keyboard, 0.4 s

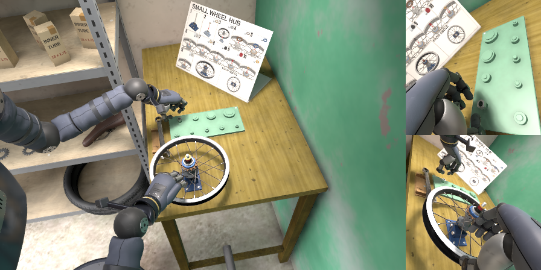R -149 782 434, 13 94 32, 36 -34 87, 40, tips 15 20 124, 21 75 125, 4 74 126, -12 75 122, -27 77 109. L -158 846 788, 2 100 2, -77 2 -63, 13, tips 17 -27 107, 17 -67 108, 6 -44 74, -10 -40 66, -22 -39 60. Base. Camera 897, -5 77 63, 100 6 0

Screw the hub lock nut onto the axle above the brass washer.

L> d10 f18 w9 e2
